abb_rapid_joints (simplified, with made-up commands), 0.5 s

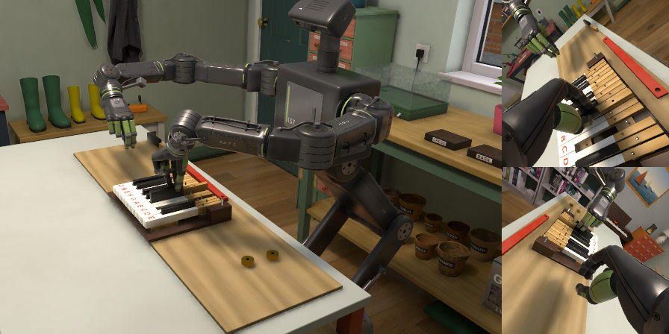R joints 90 52 -86 66 136 -78 -73, 542 -239 118, 1 20 -98, 11 97 20, 15, tips 16 31 124, 24 62 125, 7 62 125, -10 40 66, -21 39 60. L joints 93 23 -90 75 118 -64 -45, 519 24 87, -1 -1 -100, 2 100 -1, 7, tips 16 -36 124, 24 -58 125, 6 -58 125, -10 -43 56, -22 -42 51. Torso joints 350. Base. Camera 1068 1142 675, -53 -75 -40, -83 56 4
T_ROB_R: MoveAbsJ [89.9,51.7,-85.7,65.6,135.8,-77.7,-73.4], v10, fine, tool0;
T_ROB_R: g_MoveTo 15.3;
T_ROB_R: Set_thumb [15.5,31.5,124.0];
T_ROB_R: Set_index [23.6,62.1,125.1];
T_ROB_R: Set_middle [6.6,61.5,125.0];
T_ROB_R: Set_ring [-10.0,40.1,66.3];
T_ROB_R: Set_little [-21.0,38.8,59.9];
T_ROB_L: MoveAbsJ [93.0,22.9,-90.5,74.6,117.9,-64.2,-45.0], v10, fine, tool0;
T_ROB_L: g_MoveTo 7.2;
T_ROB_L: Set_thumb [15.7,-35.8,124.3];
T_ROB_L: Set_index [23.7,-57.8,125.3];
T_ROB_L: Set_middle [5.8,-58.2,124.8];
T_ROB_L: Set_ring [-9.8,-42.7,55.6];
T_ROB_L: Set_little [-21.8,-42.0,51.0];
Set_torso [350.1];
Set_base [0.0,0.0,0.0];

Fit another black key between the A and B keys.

T_ROB_R: g_MoveTo 15.6;
T_ROB_R: Set_thumb [15.4,31.6,123.9];
T_ROB_R: Set_index [24.2,62.2,125.8];
T_ROB_R: Set_middle [6.4,62.4,125.8];
T_ROB_R: Set_ring [-10.1,40.2,66.2];
T_ROB_R: Set_little [-20.7,38.7,59.9];
T_ROB_L: MoveAbsJ [92.8,23.8,-91.0,76.7,116.3,-62.1,-43.4], v20, fine, tool0;
T_ROB_L: g_MoveTo 0.0;
T_ROB_L: Set_thumb [17.7,-49.8,119.3];
T_ROB_L: Set_index [22.7,-50.4,122.9];
T_ROB_L: Set_middle [5.6,-52.1,122.5];
T_ROB_L: Set_ring [-10.0,-42.5,55.8];
T_ROB_L: Set_little [-21.3,-41.5,51.4];
Set_base [0.0,-0.1,0.0];
